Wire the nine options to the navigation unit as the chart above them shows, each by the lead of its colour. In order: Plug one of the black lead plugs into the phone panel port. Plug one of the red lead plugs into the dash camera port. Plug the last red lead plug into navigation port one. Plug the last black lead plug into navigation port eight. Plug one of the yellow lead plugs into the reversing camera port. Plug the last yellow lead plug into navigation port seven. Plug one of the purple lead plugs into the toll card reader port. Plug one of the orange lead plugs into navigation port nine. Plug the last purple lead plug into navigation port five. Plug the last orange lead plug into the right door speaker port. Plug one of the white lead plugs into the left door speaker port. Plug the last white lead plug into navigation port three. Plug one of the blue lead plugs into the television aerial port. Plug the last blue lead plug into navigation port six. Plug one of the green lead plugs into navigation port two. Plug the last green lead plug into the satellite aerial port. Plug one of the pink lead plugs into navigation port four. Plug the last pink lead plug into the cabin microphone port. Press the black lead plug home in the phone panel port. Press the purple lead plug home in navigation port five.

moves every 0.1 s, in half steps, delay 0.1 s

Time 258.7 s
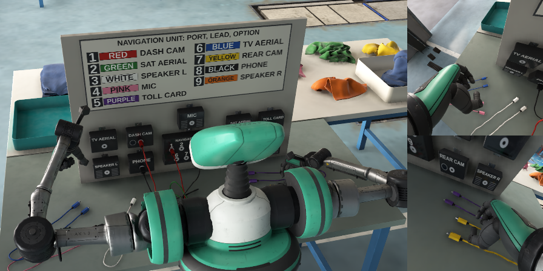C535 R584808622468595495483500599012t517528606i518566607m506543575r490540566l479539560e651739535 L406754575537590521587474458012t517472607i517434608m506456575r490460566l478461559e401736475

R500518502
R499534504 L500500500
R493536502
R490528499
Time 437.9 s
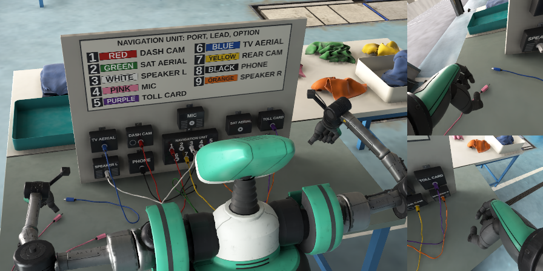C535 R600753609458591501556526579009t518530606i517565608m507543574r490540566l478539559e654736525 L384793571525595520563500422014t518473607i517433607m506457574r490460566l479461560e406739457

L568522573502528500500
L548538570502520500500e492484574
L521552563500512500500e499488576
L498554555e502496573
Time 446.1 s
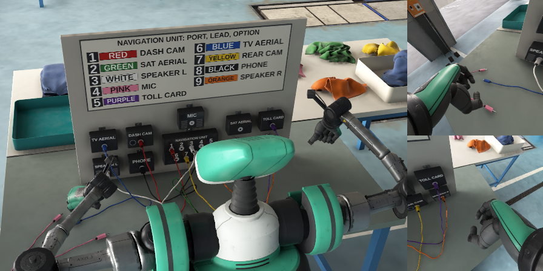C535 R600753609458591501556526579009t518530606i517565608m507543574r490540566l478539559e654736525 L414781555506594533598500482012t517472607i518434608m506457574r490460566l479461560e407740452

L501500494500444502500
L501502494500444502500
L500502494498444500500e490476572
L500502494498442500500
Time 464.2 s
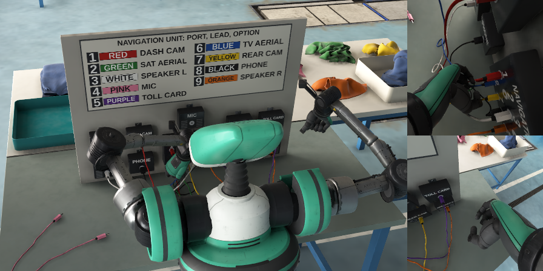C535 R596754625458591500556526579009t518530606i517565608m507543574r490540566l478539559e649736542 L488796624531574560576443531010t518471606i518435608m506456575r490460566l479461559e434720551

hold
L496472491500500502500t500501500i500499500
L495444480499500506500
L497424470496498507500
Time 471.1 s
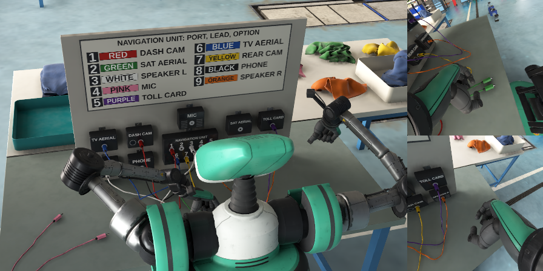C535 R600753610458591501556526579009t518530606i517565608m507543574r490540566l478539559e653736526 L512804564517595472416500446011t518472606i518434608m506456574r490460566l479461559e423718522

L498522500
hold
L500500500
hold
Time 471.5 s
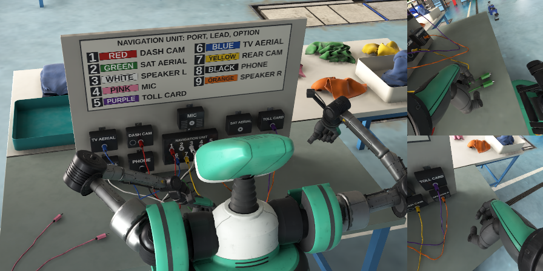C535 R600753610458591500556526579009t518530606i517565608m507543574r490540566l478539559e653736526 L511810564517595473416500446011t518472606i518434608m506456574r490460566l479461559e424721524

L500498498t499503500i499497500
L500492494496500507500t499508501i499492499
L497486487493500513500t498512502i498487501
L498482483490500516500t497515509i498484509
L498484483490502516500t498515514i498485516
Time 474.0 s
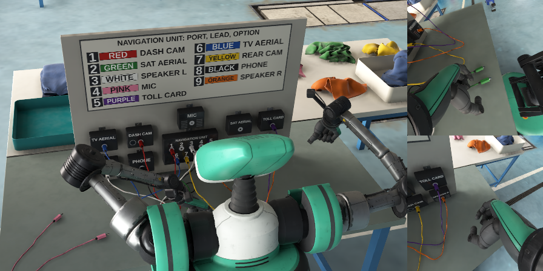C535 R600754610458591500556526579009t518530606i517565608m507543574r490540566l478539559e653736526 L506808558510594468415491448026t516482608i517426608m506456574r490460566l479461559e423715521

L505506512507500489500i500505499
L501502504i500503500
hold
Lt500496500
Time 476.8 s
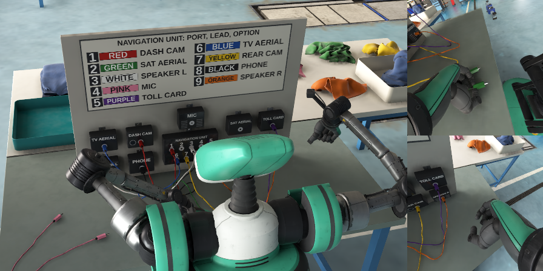C535 R600753610458591501556526579009t518530606i517565608m507543574r490540566l478539559e653736526 L512818556516595472415499447001t518465604i520443605m506456572r491460563l479461557e426721526

Lm500500497l500500498
Lm500500497r499500497l500500498
hold
L500492500m500500497r500499497l500499498e493504494
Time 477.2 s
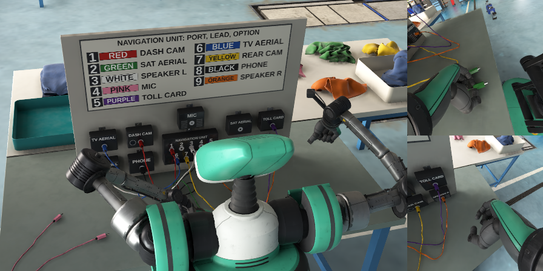C535 R600753610458591501556526579009t518530606i517565608m507543574r490540566l478539559e653736526 L513818556516595472415499448000t517465605i519443606m507456568r490460560l479460554e426721526

L500466500e489488485
L500440502500504500500t502484491i503515492m500500497r500499498l500499498e487476478
L499424506500508500500t502488493i502511494m500499497r500499498
L497430512497520503500t502489494i502510495l500499499
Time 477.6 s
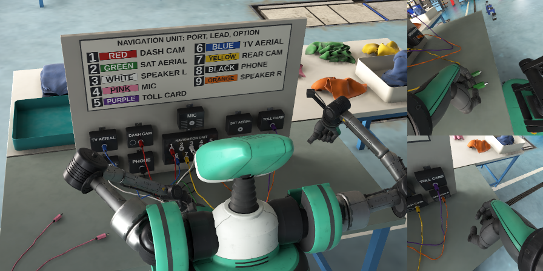C535 R600754610458591500556526579009t518530606i517565608m507543574r490540566l478539559e653736526 L512811556516595472414499448000t517465605i519443607m507456564r490459557l479459552e424718523

L495444519496536509500t502487492i502512493r499499499
L496458526495548513500t502484491i503514492r499498499
L497462528495552513500t503483490i501516491
L497464528495552513500t504482489i498515490
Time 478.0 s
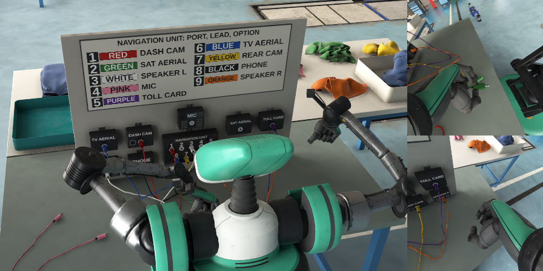C535 R600753610458591501556526579009t518530606i517565608m507543574r490540566l478539559e653736526 L511799559504595468405493469000t517465605i524444606m507455562r490458556l478458551e425717524

L497462526496552516500t504484490i502515491
L496464524500552516500t503483490
L496464526502552515500t503485491i503513492
L496466526502552515500t503483490i503515491
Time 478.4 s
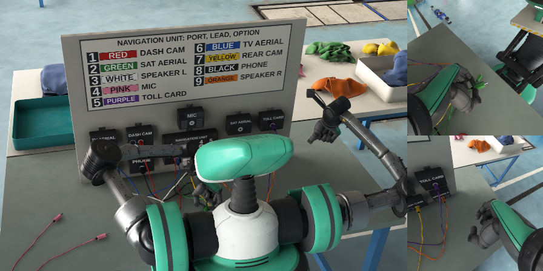C535 R600753610458591501556526579009t518530606i517565608m507543574r490540566l478539559e653736526 L510791565481593469402483507001t518465605i519443607m507455562r490457556l478458551e435717532

L497468522502554515500t503485491i503513492
L497472520505554514500t503483490i503515491
L498476518505552512500t503482489i504516490
L497482514505552512500t502483490i503514491
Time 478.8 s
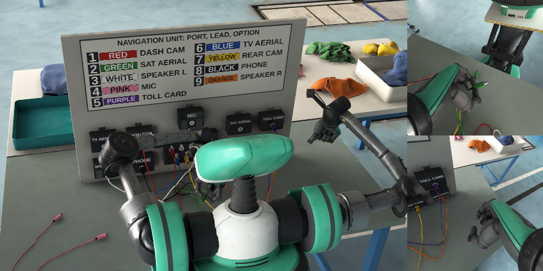C535 R600754610458591500556526579009t518530606i517565608m507543574r490540566l478539559e653736526 L508784570463591482414473543001t518465605i519443607m507455562r490457556l478458551e447714538

L496486509508554510500t502485492i503513493
L496492507508554508500t502487493i502511494
L497496505508554508500t501492496i501507497l500500499
L497498505509554506500i501506497
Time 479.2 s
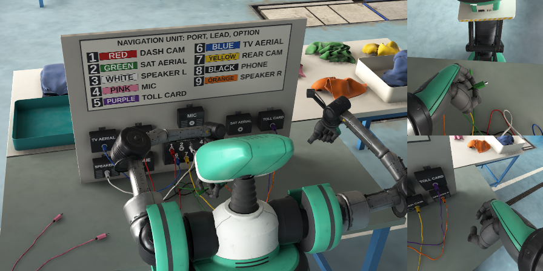C535 R600754610458591500556526579009t518530606i517565608m507543574r490540566l478539559e653736526 L507781574453588504439465571001t518465605i519443607m507455562r490457556l478458551e454712541

L497498503507554504500
L497500503507552504500l500500501
L497500503509552504500e507484496
L495500503510554502500
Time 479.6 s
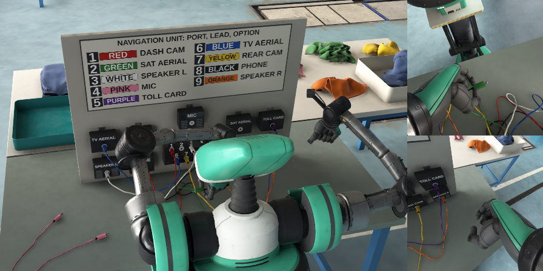C535 R600754610458591500556526579009t518530606i517565608m507543574r490540566l478539559e653736526 L506781576456586527471458586001t518465606i518442607m507455562r490457555l478458550e457711541

L495500503510554501500
L493500504508552500500
L492498506508552500500
L493500504509554498500
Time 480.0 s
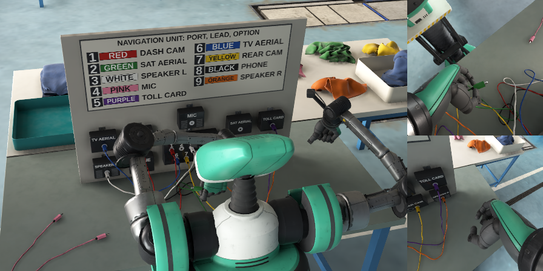C535 R600753610458591500556526579009t518530606i517565608m507543574r490540566l478539559e653736526 L506781577470583548507452587002t518465606i518442607m507455562r490457556l478458551e455708539

L493500504509554498500
L492500506509552496500
L492500508507552496500t502491495i502508496l501500500
L488500514508552494500t501492496i501507497e458496477
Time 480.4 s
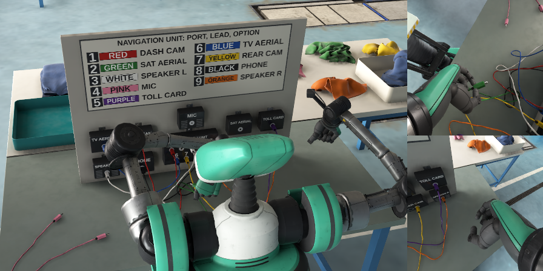C535 R600754610458591500556526579009t518530606i517565608m507543574r490540566l478539559e653736526 L505781579493579561538446575002t518465606i518442607m507455562r490457556l478458551e449706536

L486498521510552492500
L483496535514552487500t501491495
L481494551515550483500t501492495
L477492566514546479500
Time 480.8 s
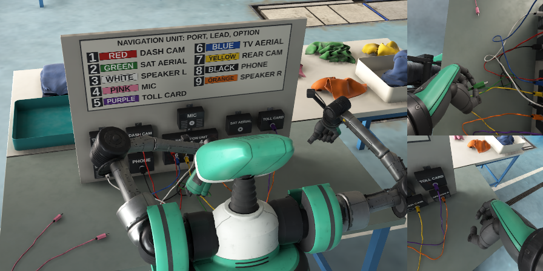C535 R600754610458591500556526579009t518530606i517565608m507543574r490540566l478539559e653736526 L504781584522574564559438551002t518465606i518442607m507455562r490457556l478458551e439707531

L476490579513546474500t502490494i502508496
L474494586513542474500t502488494i502510495
L471502590512534478500t502486492i502512493
L474510588508524484500t502484491i502514492e492536506
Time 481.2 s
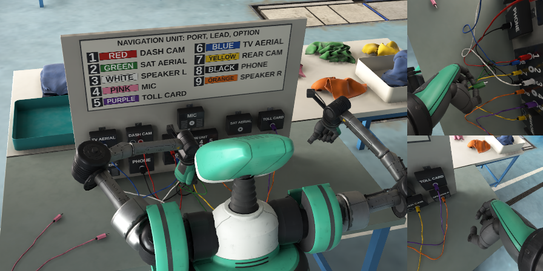C535 R600753610458591501556526579009t518530606i517565608m507543574r490540566l478539559e653736526 L500779600554561557560424524001t518465605i519442607m507455562r490457556l478458551e427715525

L477520583502512490500t502482489i502515491e511532521
L482526572501504496500i501516490e520524526
L485526560t503480488i502518490
L490518541
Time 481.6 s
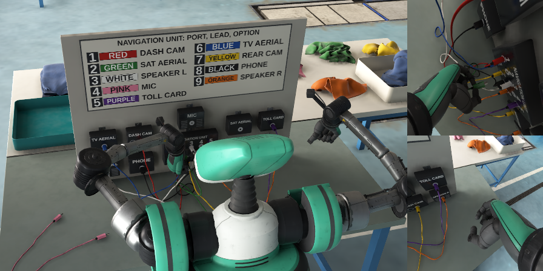C535 R600754610458591501556526579009t518530606i517565608m507543574r490540566l478539559e653736526 L495782617566555552556418515001t518464605i519443607m507455562r490457556l478458551e428722529

hold
Lt503482490i503516491
L500498500t503486493i502512494
Lt502491495i501508496m500499499r500499499l500500499
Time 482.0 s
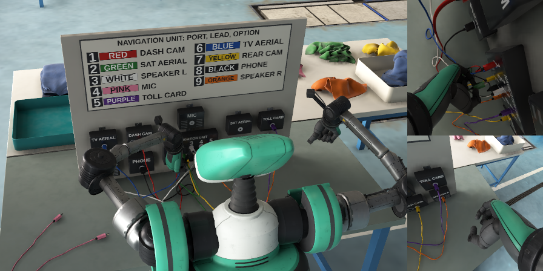C535 R600754610458591500556526579009t518530606i517565608m507543574r490540566l478539559e653736526 L494785622566554553556418515000t518465606i519443607m507455562r490457556l478458551e431724531

Lm500499500
hold
L497498505499502498500m500500501l501500501
L494498517495504497500r500501501
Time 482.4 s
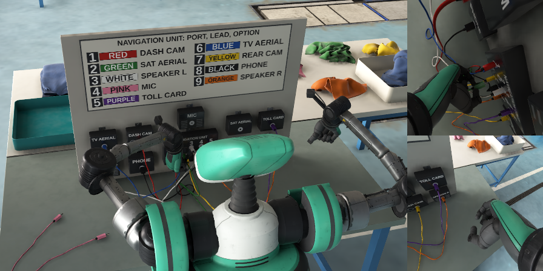C535 R600754610458591500556526579009t518530606i517565608m507543574r490540566l478539559e653736526 L494785622565554553556418515002t518465606i518443607m507454562r490456555l478458550e431724531

L491498527493504496500
L492498531494502499500
L494498525
Lt500490496i502509496
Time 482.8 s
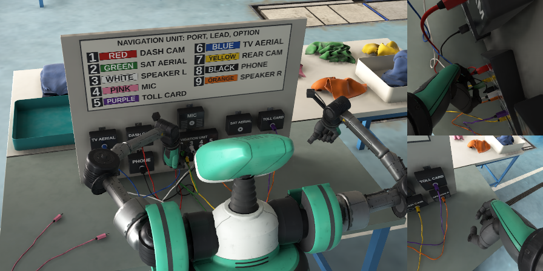C535 R600754610458591500556526579009t518530606i517565608m507543574r490540566l478539559e653736526 L492784627568555549554418517002t518465606i518443607m507454563r490457556l478458551e434726534

L499498504500500500500t500488494i502511494
Lt501486493i503513493
L500500500t501488494i502511494
Lt502486493i503513493
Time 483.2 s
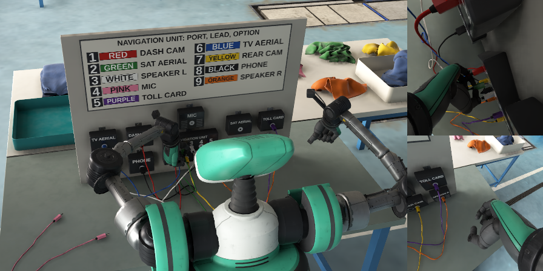C535 R600753610458591501556526579009t518530606i517565608m507543574r490540566l478539559e653736526 L492784629568555549554418517002t517465606i518443607m507454563r490457556l478458551e435727535

Lt502484491i503515491
Lt502488494i502511494m500500499r500499499
Lt502490495i502509495
hold
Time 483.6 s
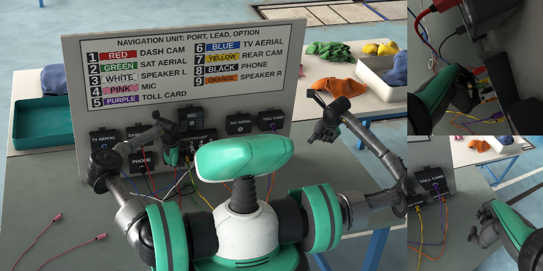C535 R600753610458591500556526579009t518530606i517565608m507543574r490540566l478539559e653736526 L492784629568555549554418517001t517465606i519443607m507454562r490457556l478458551e435727535

Lm500500501
L500498502498500500500
hold
Lt501489495i501510495r500501500
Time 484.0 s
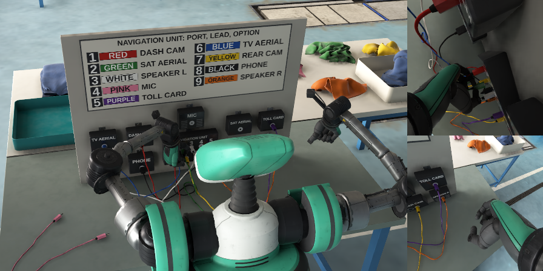C535 R600753610458591500556526579009t518530606i517565608m507543574r490540566l478539559e653736526 L492784629568555549554418518002t517465606i519443607m507454562r490456555l478458551e435727535

L500500500500498500500t502487493i502512493
Lt502485492i503514492
L500500500498498500500t502488494i502510494m500500499
Lt502490495i502509495
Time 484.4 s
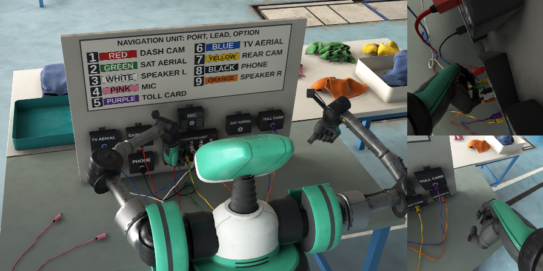C535 R600753610458591500556526579009t518530606i517565608m507543574r490540566l478539559e653736526 L492784629567555549554418519001t517465606i519443607m507454563r490457556l478458551e435727535

hold
L500498502
L500498502498498500500m500500501
Lt501489495i501510495
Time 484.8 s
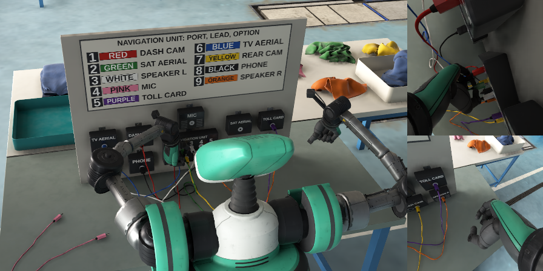C535 R600753610458591500556526579009t518530606i517565608m507543574r490540566l478539559e653736526 L492784629567556549554418520002t517466606i519443607m507454562r490457556l478458551e435727535

Lt502487493i502512493
L498500500500500502500
L498500500498500501500t502490495i502509495
L500500502498498500500
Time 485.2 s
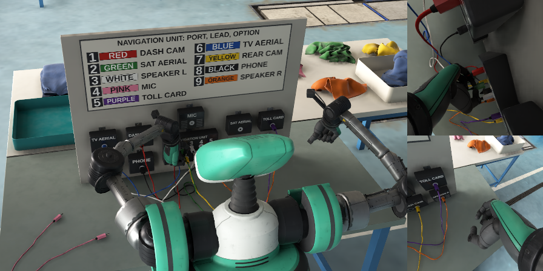C535 R600753610458591500556526579009t518530606i517565608m507543574r490540566l478539559e653736526 L492784629566556549553418521002t517466606i519443607m507454563r490457556l478458551e436727536

L499498504
L499498506t502487494i502511494
L498498508t502485492i502513493
L497500512t502484491i502515491
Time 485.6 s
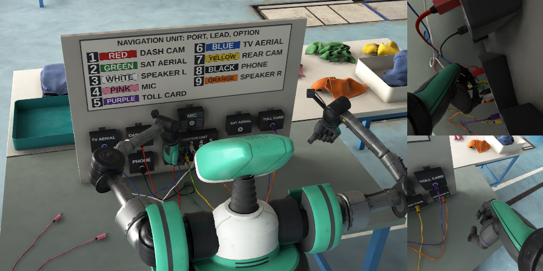C535 R600753610458591500556526579009t518530606i517565608m507543574r490540566l478539559e653736526 L492784630566556549553418523002t517466606i519443607m507454563r490457556l478458551e436727536

L499498514t502482490i502516490
L498498514t503480488i502518488
L498496514t504480488i503519488
L498496514
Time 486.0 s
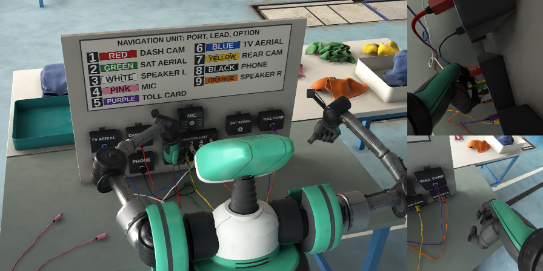C535 R600753610458591501556526579009t518530606i517565608m507543574r490540566l478539559e653736526 L492784631566557549553418523001t516464606i519443607m507454563r490457556l478458551e438728537

L498494514
L497494514
L497494514
L496494516
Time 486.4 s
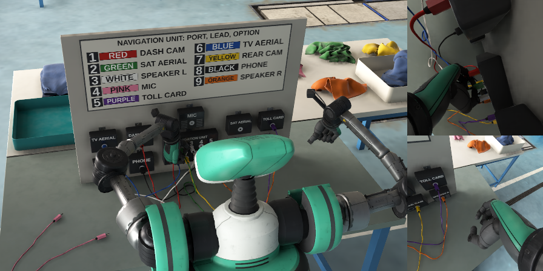C535 R600753609458591501556526579009t518530606i517565608m507543574r490540566l478539559e653736526 L492784632566557549553418523000t515464605i519443607m507454563r490457556l478458551e438728537

L494492515
L494492515
L496494517
L496494517
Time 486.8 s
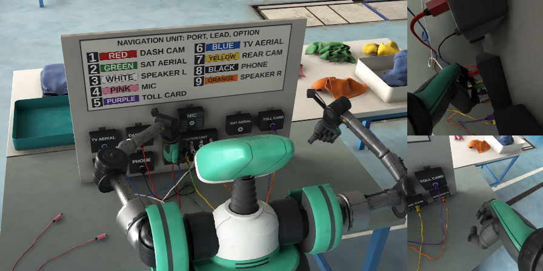C535 R600753609458591501556526579009t518530606i517565608m507543574r490540566l478539559e653736526 L492784632566557549553418523000t515463605i519443608m507454563r490457556l478458551e439728538

L496494517
hold
hold
hold
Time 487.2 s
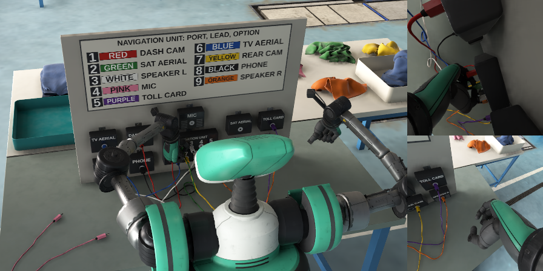C535 R600753610458591501556526579009t518530606i517565608m507543574r490540566l478539559e653736526 L491784633566557549553418523000t515463605i519443608m507454563r490457556l478458551e439728538

hold
L498496510
L499496504
L500498500
L500498498i504519487
L500498498t504487492i503514491m500501502r500501502l500501501
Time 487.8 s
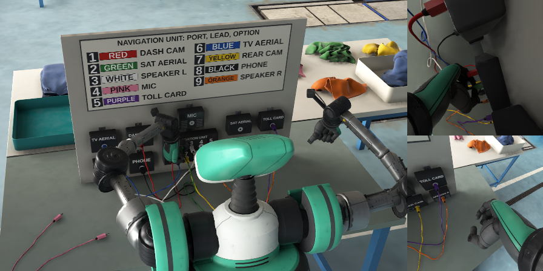C535 R600753610458591501556526579009t518530606i517565608m507543574r490540566l478539559e653736526 L491784633566556550553418523000t516464605i519443608m507454563r490457556l478458551e439728538

Lt502498499i500502497m500501506r500501504l501501503
Lt501506502i499494500m499502509r500503507l501502507
Lt501507502i499492500m499500507r500502508l500501505
Lt501507502i499493500m499500507r500501505l500501502
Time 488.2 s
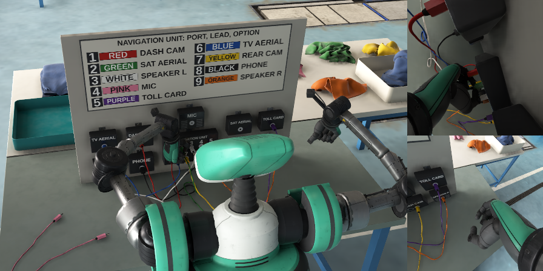C535 R600754610458591500556526579009t518530606i517565608m507543574r490540566l478539559e653736526 L492784632566556550553418523002t517466606i518441607m507456569r490459560l479460554e438728537

Lt501503499m500500506r500500502l500500502
Lt500500499i499498500r500500501
L498500500i500499500r500500501
L501500490503492503500l500500501
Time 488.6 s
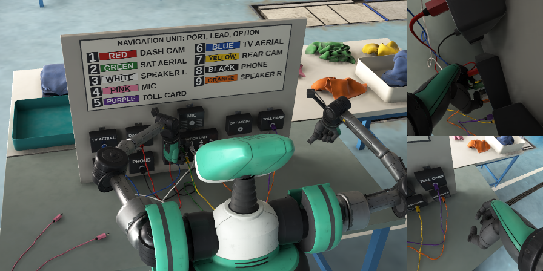C535 R600753610458591501556526579009t518530606i517565608m507543574r490540566l478539559e653736526 L492784632566556550553418523011t518472607i517433607m506457577r490460565l478460558e438728537

L502498482509484504500i500501501
L506498475513480505500m500500499
L507496473513480505500i500502500m500500498
L506498475513482505500e489470485
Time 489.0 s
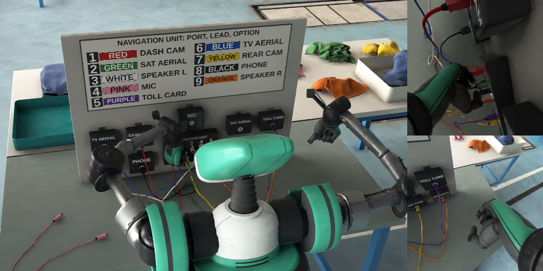C535 R600754610458591500556526579009t518530606i517565608m507543574r490540566l478539559e653736526 L492783630559555559553419523011t517471606i517434608m506456577r490460566l478460559e435725535

L505498479511484505500m500500498e495472488
L503498486508490502500e497488495
hold
L500500500
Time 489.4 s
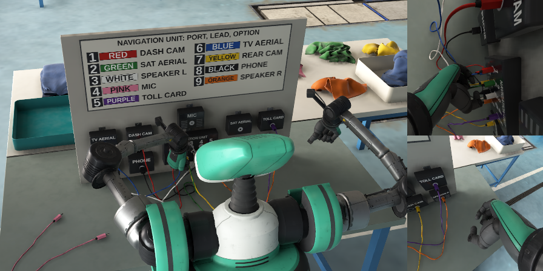C535 R600753610458591501556526579009t518530606i517565608m507543574r490540566l478539559e653736526 L493783626550552569553418523010t517471606i517435608m506456574r490460566l478460559e434720532

hold
R500502498500502500500t500498500i500501500 L501498494498500501500
R498512491502512499500 L501488473496500507500
R494526482505526497500 L501474449495500511500
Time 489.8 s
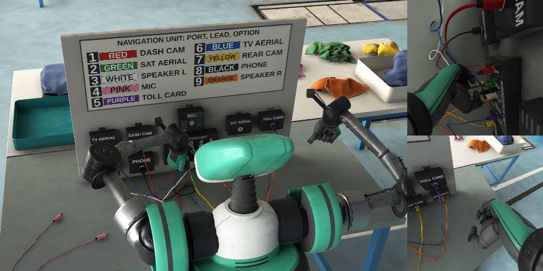C535 R600754610458591501557526578010t518529606i517565608m507543574r490540566l478539559e653736526 L493783625550552569553418523010t517471606i517435608m506456574r490460566l478460559e433720532

R490540473506540493500 L500466428494500515500
R483548469506550493500 L500462418493502519500
R473546468506554493500 L499460413491508520500
R462540470504554493500 L499458415488516522500e486458466
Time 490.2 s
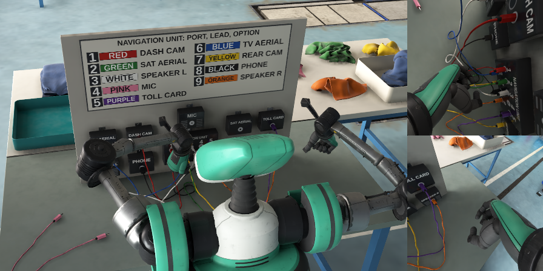C535 R598761606463592515576521561012t518528606i517566608m507543574r490540566l478539559e654738525 L492777612544560567562426526010t517471606i517435608m506456574r490460566l478460559e431713527

R448532470501554494500 L491458415488530524500e480462458
R435522471501554496500 L478458416487542526500e470472449
R427516471500554498500 L444466428490542522500e451490432
R422514474499554498500e423424594 L409474442494534517500
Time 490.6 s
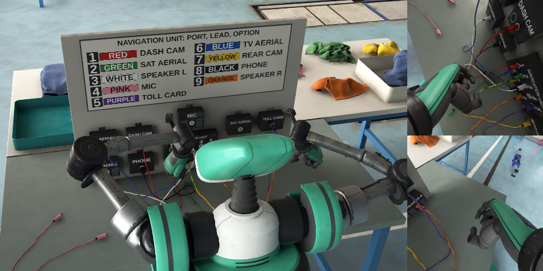C535 R588769600476593529595516528012t518528606i517566608m507543574r490540566l478539559e648728537 L490769593545572553578439517010t517471606i517435608m506456574r490460566l478460559e426706518

R420512475499556498500e408418588 L388482455495524513500
R420510475499556498500e396422577 L379486463496518509500
R422512474498554500500e391434563 L378488467496514509500
R424514475498554500500e397464556 L378490467496514509500
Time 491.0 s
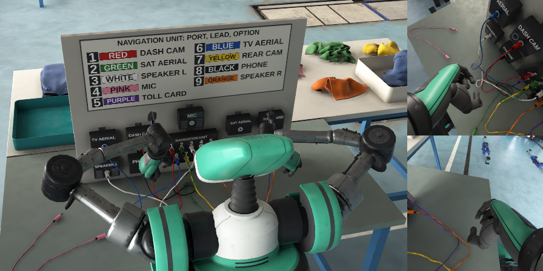C535 R573772594491593535598514488012t518528606i517566608m507543574r490540566l478539559e629712555 L469765583547578542585448503010t517471606i517435608m506456574r490460566l478460559e413710499

R424512475498556500500e402488552 L380490470498514508500
R422514474498556501500 L377492471498514508500
R420512476500554502500 L377488471498512508500
R420514476498554501500 L380488468499514510500
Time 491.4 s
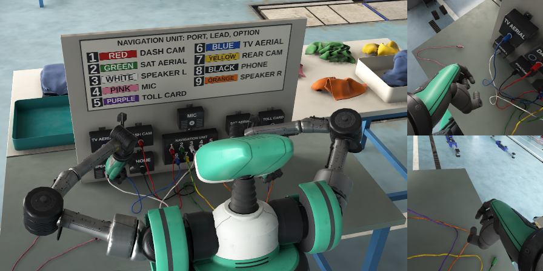C535 R557775589508593535586512451012t518528606i517566608m507543574r490540566l478539559e608708566 L443763576546581536588452494010t517471606i517435608m506456574r490460566l478460559e405721481

R420514476498554501500 L383484464499520512500
R421514476498556501500 L390480464500526516500
R427514479498556501500 L422472466501532521500
R433514481497556503500 L457468466502538523500
